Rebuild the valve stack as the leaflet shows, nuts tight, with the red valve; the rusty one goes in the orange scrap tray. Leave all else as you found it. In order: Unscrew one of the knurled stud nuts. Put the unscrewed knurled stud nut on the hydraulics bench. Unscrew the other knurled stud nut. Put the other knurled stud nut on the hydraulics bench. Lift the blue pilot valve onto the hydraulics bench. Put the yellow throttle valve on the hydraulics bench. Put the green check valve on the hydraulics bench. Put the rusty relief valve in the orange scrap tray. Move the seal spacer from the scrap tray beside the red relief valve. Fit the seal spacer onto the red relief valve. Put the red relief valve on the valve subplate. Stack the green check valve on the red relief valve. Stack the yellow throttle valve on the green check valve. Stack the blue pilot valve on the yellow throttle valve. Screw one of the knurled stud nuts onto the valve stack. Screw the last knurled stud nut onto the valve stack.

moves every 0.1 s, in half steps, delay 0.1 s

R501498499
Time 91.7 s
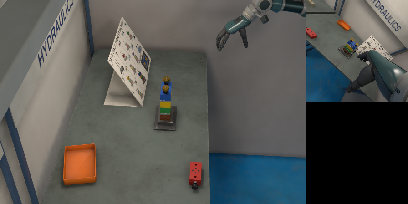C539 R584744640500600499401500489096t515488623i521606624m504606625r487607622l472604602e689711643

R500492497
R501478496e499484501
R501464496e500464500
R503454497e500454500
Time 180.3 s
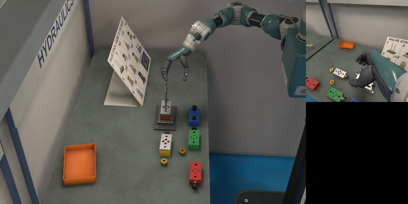C539 R518764616498582443400500503062t515508624i521586625m503585626r488586621l473588609e601737704

R470538543
R487564518
R496584504
R501596499
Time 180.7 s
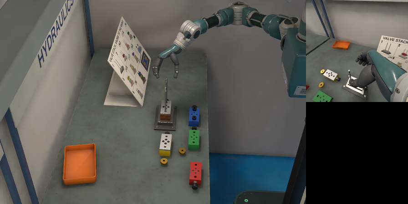C539 R512771624498582443400500504062t515508624i521586625m503585626r488586621l473588609e602739705

R501598499
R503600497e507536493
R503600497e501530490
R503598497
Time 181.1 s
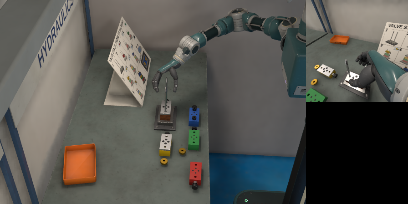C539 R512791624498582443400500503062t515508624i521586625m503585626r488586621l473588609e603747703

R501594499
R503578500
R501560499
R501542499
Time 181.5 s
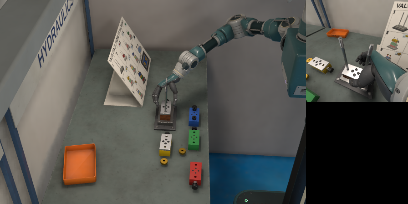C539 R512811624498582443400500503062t515508624i521586625m503585626r488586621l473588609e603755700

R503530497501500501500
R503516497
R503506497
hold
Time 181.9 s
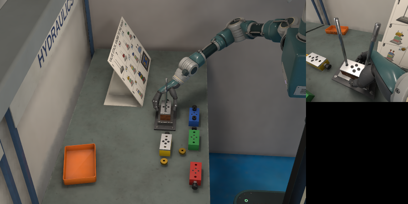C539 R512817624498582443400500503062t515508624i521586625m503585626r488586621l473588609e603757699

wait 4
R504498498t500505500i500495500m501495500r500495500l499496500
R504498501
R503498500499502499500t500505500i500495500m500495500r500495500l500496500
Rt500504500i500495500m500495500r500495500l500496500
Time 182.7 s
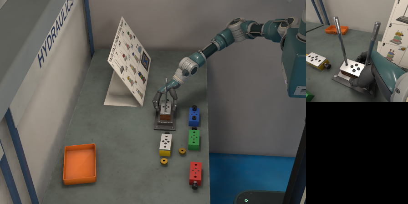C539 R512817625498582443400500504054t515512624i521581625m504581626r488582621l472584609e604757699

R503498497500500500500t500504500i500495500m500494500r500495500l500496500
Rt500504500i500495500m500494500r500495500l500496500
R503498497t500504500i500495500m500494500r500495500l500496500
Rt500504500i500499500m500499499r500495500l500496500
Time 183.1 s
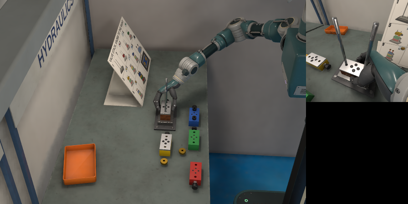C539 R512817625498582443400500504045t515516624i521576626m504576626r488576621l473579609e604757699

Rt500508499i500495499m500497499r500494500l500493500
Rt502526494i499487497m500492497r500497499
Rt504541486i499478494m500487496r500494499
R503496497t505544483i499476494m500486496r500493498
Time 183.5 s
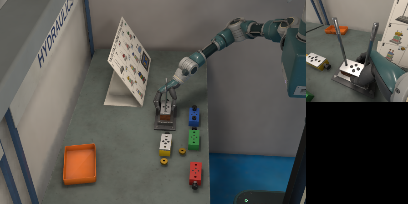C539 R512817625498582443400500504042t515518624i521575625m504574625r487573622l473573609e604757699

R503490497t505545482i499475493m501485496l500497500
R503478497i500474493
R503452497m501484495
R503422497
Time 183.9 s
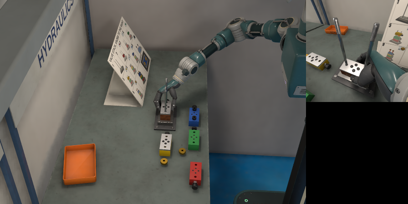C539 R512816625498582443400501504040t515519624i521574625m504574626r487573621l472572610e604756700

R503396497
R503384500e495452517
R503378497e494448516
R503380497e494450513
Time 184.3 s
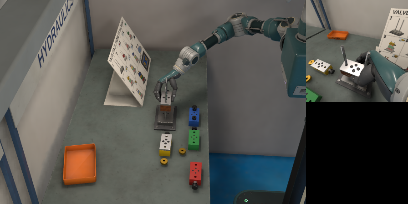C539 R512800625498582443400500504040t515519624i522574626m504573626r487573621l472572610e604750703

R503384497e496460510
R503386497e493460507
R503384497e490458505
R504388496e492462503
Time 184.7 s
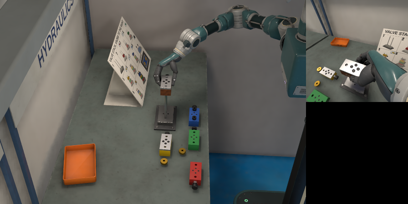C539 R512777625498582443400500504040t515519625i522574626m504573626r487573621l472572610e603741705

R505400497e493468502
R504422498e492472501
R500456500e493484499
R500480500e496492499
